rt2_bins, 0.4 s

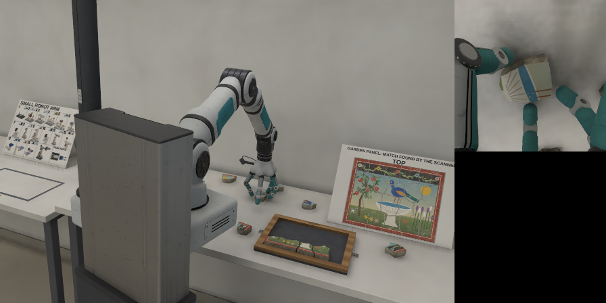R 705 138 25, 0 0 -100, 67 -74 0, 62, tips 0 -39 146, 113 -37 129, 22 31 146, -23 31 147, -113 -37 129. Base. Camera -648 -639 746, 77 55 -33, 59 -80 5

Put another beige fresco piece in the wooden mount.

0 128 128 125 128 128 128 165 128 131 128 128 128 128 127 126 128 129 125 128 128 128 128 128 128 128
